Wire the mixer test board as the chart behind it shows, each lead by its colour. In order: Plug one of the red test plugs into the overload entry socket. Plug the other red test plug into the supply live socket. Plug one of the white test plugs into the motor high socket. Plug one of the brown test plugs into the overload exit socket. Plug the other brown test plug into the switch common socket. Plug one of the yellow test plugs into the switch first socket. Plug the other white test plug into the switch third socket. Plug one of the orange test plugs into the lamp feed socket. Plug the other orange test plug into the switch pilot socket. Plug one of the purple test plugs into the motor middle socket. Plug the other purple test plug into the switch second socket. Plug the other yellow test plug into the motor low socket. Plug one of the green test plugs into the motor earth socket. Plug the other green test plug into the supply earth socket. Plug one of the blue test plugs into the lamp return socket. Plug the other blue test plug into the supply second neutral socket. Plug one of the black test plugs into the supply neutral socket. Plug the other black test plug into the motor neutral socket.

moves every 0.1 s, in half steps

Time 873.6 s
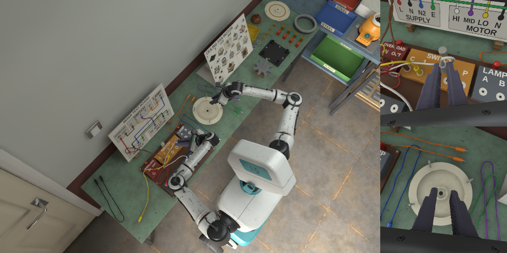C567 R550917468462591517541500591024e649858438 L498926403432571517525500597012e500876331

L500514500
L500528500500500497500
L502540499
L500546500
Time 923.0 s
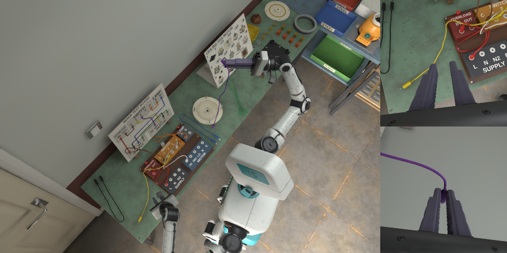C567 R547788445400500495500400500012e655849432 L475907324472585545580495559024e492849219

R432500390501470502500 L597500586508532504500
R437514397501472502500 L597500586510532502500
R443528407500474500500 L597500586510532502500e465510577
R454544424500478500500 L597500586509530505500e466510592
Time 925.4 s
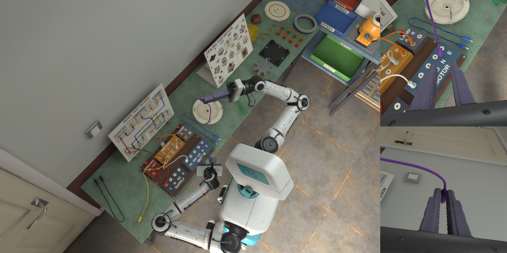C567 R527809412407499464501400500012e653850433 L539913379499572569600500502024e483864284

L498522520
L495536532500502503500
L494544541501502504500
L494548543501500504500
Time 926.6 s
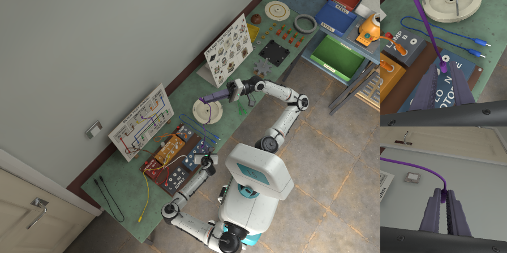C567 R527809412407500464501400500012e653850433 L536938402495571570600506501024e493877297

L499508506
hold
hold
L500500500500500500477
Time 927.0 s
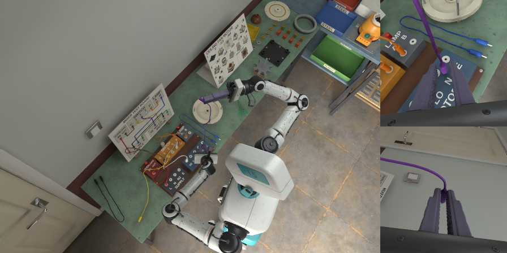C567 R527809412407499464501400500012e653850433 L536939403495571570600506501024e493878298

L500500500
hold
hold
hold
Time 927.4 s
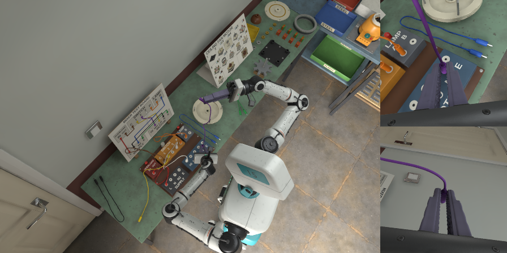C567 R527809412407499464501400500012e653850433 L536939403495571570600506501011e493878298

hold
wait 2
R484510513 L500492500
R463522527 L497480500500498500500
R443534544 L492456499499490498500e495476509
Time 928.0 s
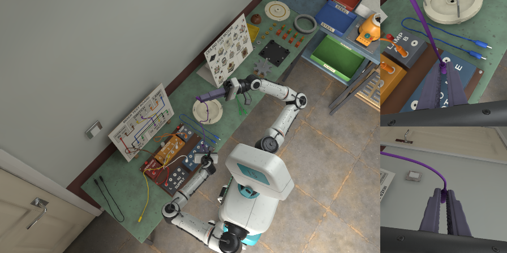C567 R521812416407499464501400500012e651849435 L536936403494571570600505503011e493877298

R429542555500502500500 L483434498497478497500e495466517
R422544560 L471416495495466497500e499460524
R422546560 L452410492495456497500e502462524
R422546560500502497500 L426426488496450495500e500468516
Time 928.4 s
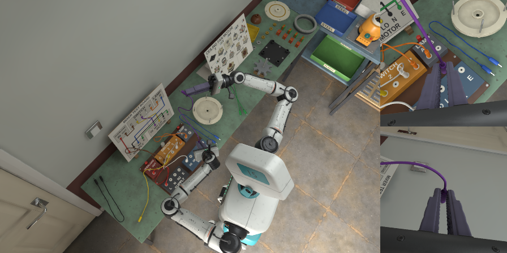C567 R505822429407500464500400500012e640848442 L528918402478574564595503530011e492869302

R422546560 L405448484499446496500e497478505
R430542554 L390474481502444499500e496490498
R440536546 L384494480503446500500e497498497
R460524533 L391514483504452502500
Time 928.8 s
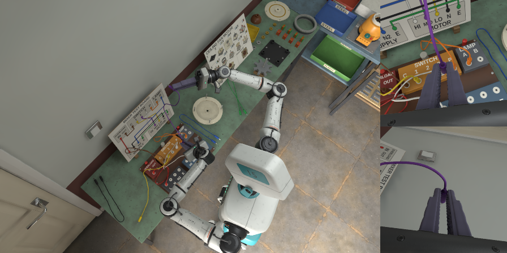C567 R490831440407501464500400500012e626847447 L504913398455574551576501565011e491866302

R475514520 L405534484505460503500
R489506509 L439552488504474502500
L472558494503488500500
L492544499501496502500
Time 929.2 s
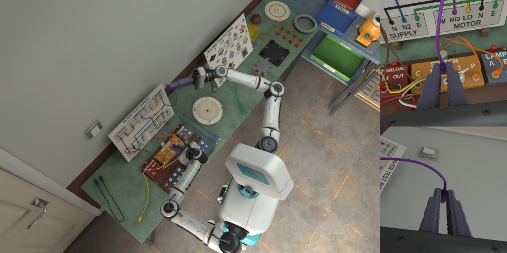C567 R488832442406501465499400500012e623847448 L492924396447572544563500577011e492872300

L498526501
hold
L502504499
hold
L500500500
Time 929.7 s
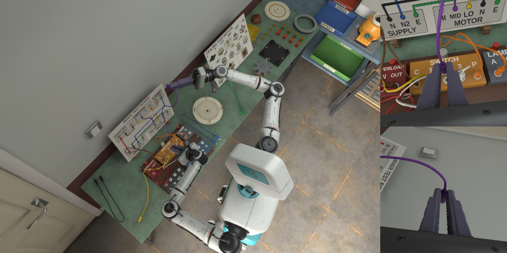C567 R488832442406501465500400500012e623847448 L492926396446572544564500577011e493874300

hold
L500504500
L500516500e501500502
L500532500
L500542500
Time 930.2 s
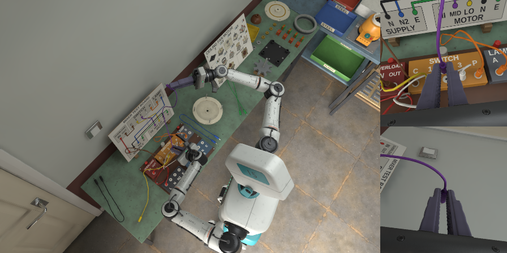C567 R488832442406500465500400500012e623847448 L492930396446572544564500577011e493875300

L500544500
L500534500
L500526500
L500518500
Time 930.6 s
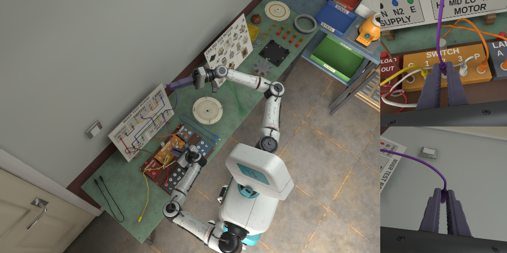C567 R488832442406501465500400500012e623847448 L492938396446572544564500577011e495879299

L500514500
L500512500500498500500
L500510500
L500508500
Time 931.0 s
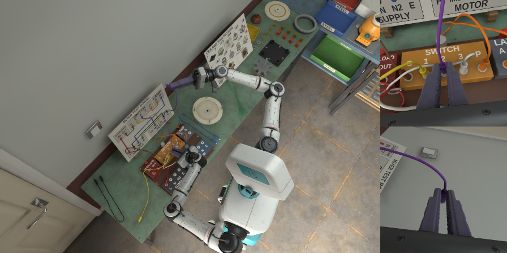C567 R488832442406500465500400500012e623847448 L492940396446572544563500578011e496880300

hold
hold
L499512498499500498500
L500522497497500497500e501500502
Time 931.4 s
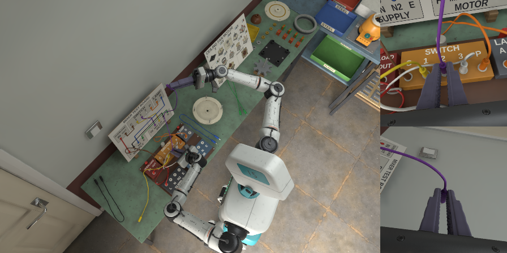C567 R488832442406500465500400500012e623847448 L492941396446572544563500578011e496881299

L501530494495500497500
L502536490492500493500
L501532489
L502528490
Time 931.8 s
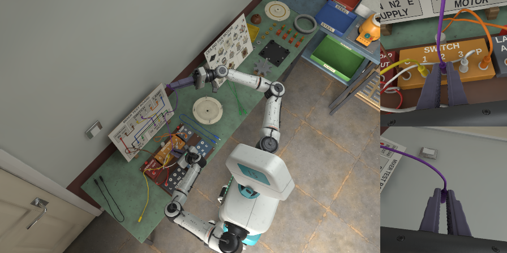C567 R489832441406500465500400500012e623847448 L492943396446572544563500577012e496881300

L501514494496500498500
L500502500500500500500
L500498500
hold
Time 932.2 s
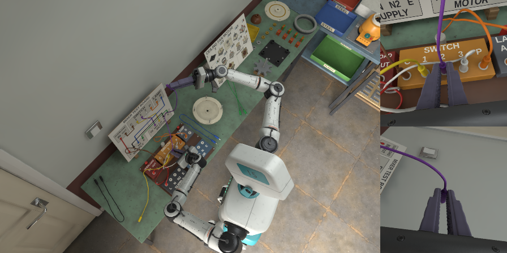C567 R488832442406501465499400500012e623847448 L492943396446572544563500577011e496881299

R500498500
hold
L500498500500500500510
L500498500500500500509
hold
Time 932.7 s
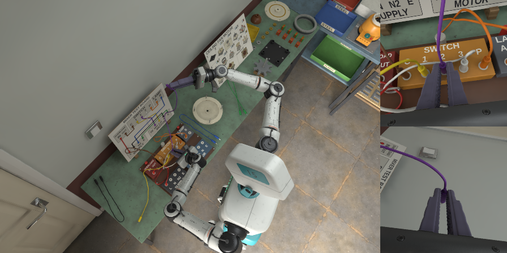C567 R488832442406500465500400500012e623847448 L492942396447572544563500577017e496881299

hold
L502498499
L506492495
L514482489
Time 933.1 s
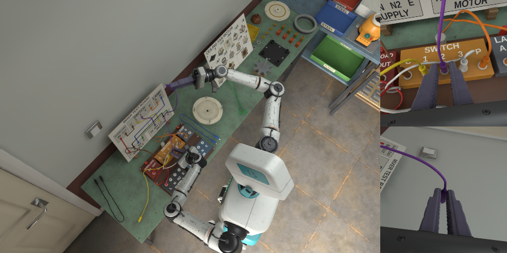C567 R488832442406500465500400500012e623847448 L493941395447572544563500577020e496881299

L530460476
L545440464e486478496
R503508495497500497500 L552426450e482472494
R508520488493500495500 L546420440e482474487
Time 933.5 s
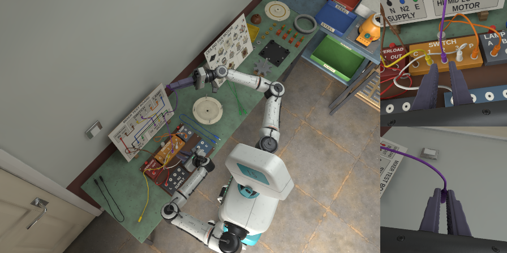C567 R489833441406501465498400501012e623847448 L503927386447572544564499577020e492877297

R517544471486498488500e523512494 L518426424497498500500e472474466
R528572452477496478500 L487438413496498498500e464472442
R535592441466496468500 L454458411495500494500e459472415
R538600433461496462500 L431474414495500494500e462476392
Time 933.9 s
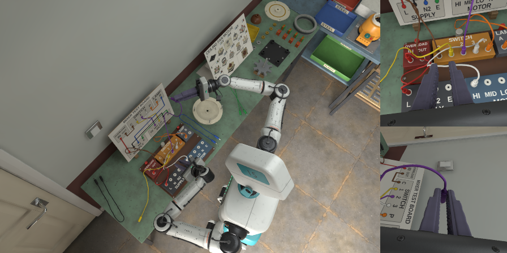C567 R495849430408511462480405522012e630849446 L497915368449575543564500577020e485871285

R540606432458498457500 L419484416495498494500e470476383
R540608432455500454500 L418488417492498493500e479472381
R542608431455502451500 L419488419492500493500e491472384
R542608431457506450500 L419486419494500492500e502474385
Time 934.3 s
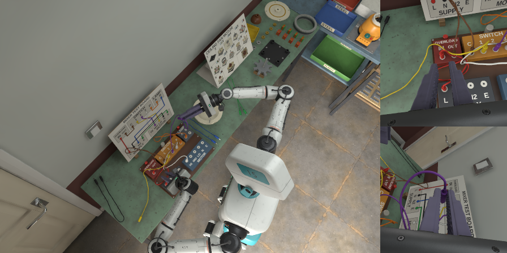C567 R504873415414528457451429551012e636848443 L479912350453579539563500577020e480865258

R542608431457508450500 L418488417494500492500e512472390
R540606432459510449500 L419488419494500492500e518470398
R541606433461512449500 L418488420495498494500e524472412
R540606435464516452500 L418488420493498495500
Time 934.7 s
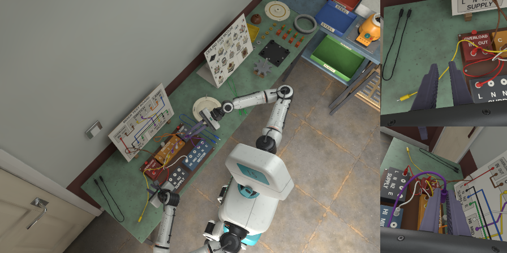C567 R513897400424544453438470572012e637848443 L461910332457583535563500578020e484859235

R538608439469516455500 L419486419493500495500
R533610448474514462500 L419488419495500494500
R522600467483512473500 L423488423495500494500
R510584484490508485500 L432490432
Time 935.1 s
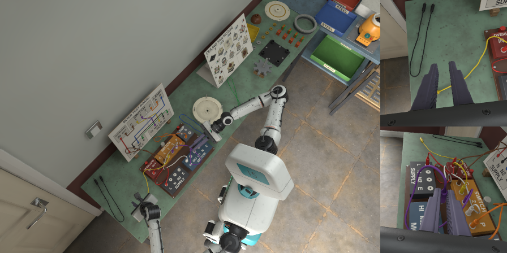C567 R519919390431554451441498581012e631852445 L444907315461586533563500577020e490855222

R505556496497502493500 L451492452497500500500
R503530500 L472496471
R503514503 L488498489
L497500497500498500500
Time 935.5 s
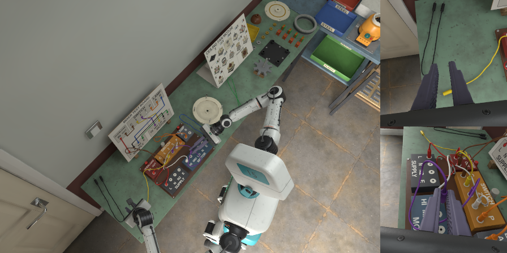C567 R519925390432555451441500581012e628855446 L438906309461586532563500577020e492855218

hold
hold
R500512500
R502526499
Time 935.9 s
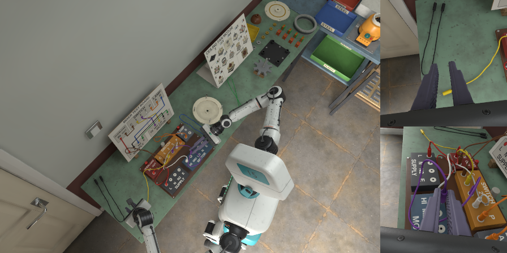C567 R519927390432555451441500581012e628856446 L438906309461586532563500578020e492855218

R500540497499502498500
R502546499
R502538499
R501526502
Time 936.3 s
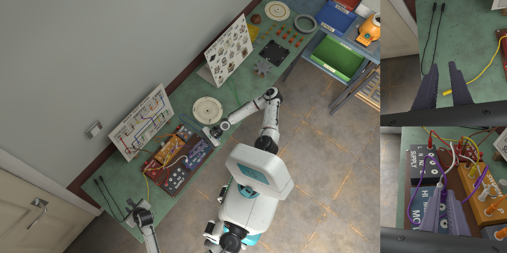C567 R519936389432555451442500581012e625860446 L438906310461587532563500578020e492855218

R501518502
R500514500
R498512501
R501512502
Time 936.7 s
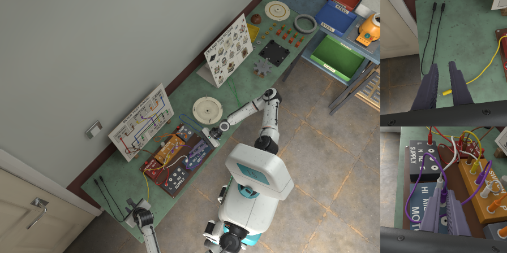C567 R519939389432555451442500581012e624862446 L438906310461587532563500578020e492855218

R501508502
hold
hold
R501512502500500497500
R503520500502500496500
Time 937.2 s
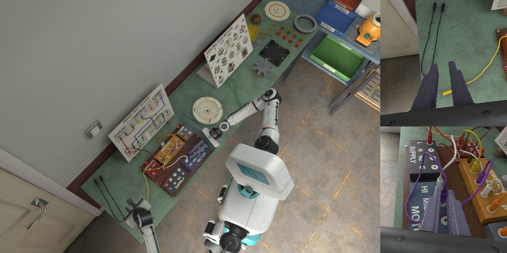C567 R519939389432555451442500582012e624863446 L438906309461586532563500578020e492855218

R506526501502500493500
R510532500502500490500e481496505
R511530501e485496504
hold
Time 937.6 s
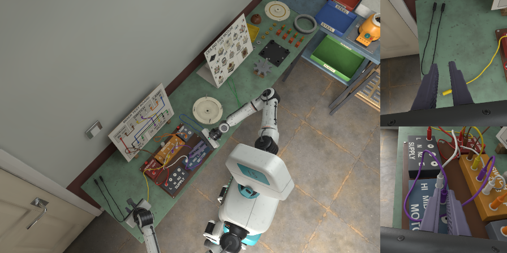C567 R519941389432556453443500582012e622862447 L438906309461586532563500578020e492855218

R506510501500498497500 L498500501
R501498502498498501500
R500496500497498503500
hold
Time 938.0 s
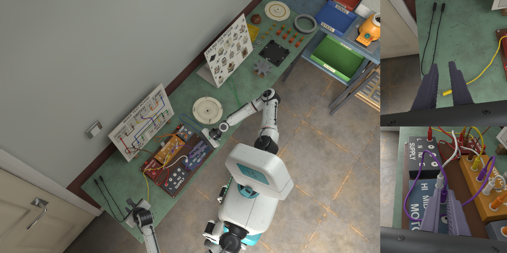C567 R519941389432555451442501582012e623863446 L438906310461587532563500578020e492855219

R500496500501500502500
hold
hold
R500500500500500500500
hold
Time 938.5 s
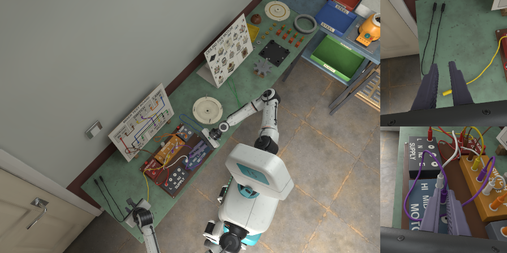C567 R519941389432555452442500581012e623863446 L438906310461586532563500578020e492855219

hold
hold
R500500500500500500510 L503508500491506502503
R501498502500500500509 L507518499481512505500
R508494507 L511532501467520506500
